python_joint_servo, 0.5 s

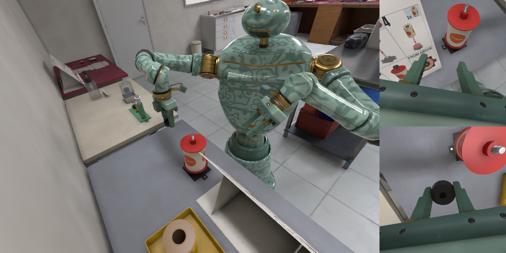R joints 139 70 -115 119 -112 113 -137, 423 -332 1011, 0 0 -100, 54 84 0, 38. L joints 82 31 -58 132 96 -93 -132, 423 -12 1032, 31 -64 -70, -94 -32 -12, 56. Torso joints 248. Base. Camera 938 -3 1457, -71 -32 -63, -34 94 -10
right.servo_j([2.424, 1.214, -2.006, 2.082, -1.947, 1.980, -2.395])
right.gripper.move(0.038)
left.servo_j([1.433, 0.533, -1.007, 2.312, 1.682, -1.631, -2.301])
left.gripper.move(0.056)
torso.move(0.248)
base.move(0.000, 0.000, 0.000)

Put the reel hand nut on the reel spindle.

right.servo_j([2.371, 0.890, -1.938, 2.016, -1.771, 1.832, -2.827])
right.gripper.move(0.000)
left.servo_j([1.434, 0.531, -1.008, 2.313, 1.682, -1.632, -2.298])
